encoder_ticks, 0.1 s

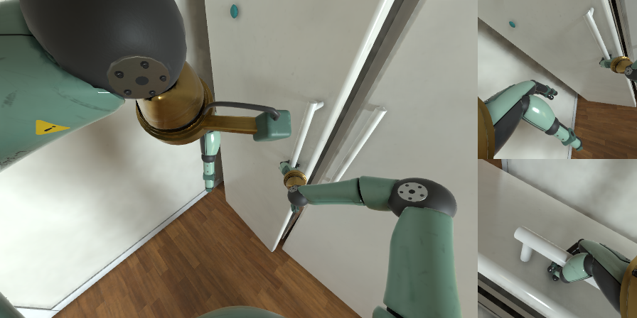R joints 121 30 33 107 17 63 -126, 542 -236 987, 58 -73 -36, 78 62 0, 0, tips 11 43 101, 18 39 104, 4 31 99. L joints 155 16 87 80 116 99 -114, 327 31 1239, 0 0 -100, -100 0 0, 81, tips 13 10 103, 18 -89 104, 3 -89 105. Torso joints 678. Camera 137 -6 1423, 72 -3 -69, -4 -100 0
3422,2386,2422,3270,2245,2767,616,0,11,43,101,18,39,104,4,31,99,3808,2229,3036,2963,3362,3171,748,81,13,10,103,18,-89,104,3,-89,105,678

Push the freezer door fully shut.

3419,2408,2402,3217,2220,2703,613,0,16,63,88,15,19,93,4,30,100,3809,2231,3036,2965,3363,3172,748,81,13,10,103,18,-89,104,3,-89,105,678
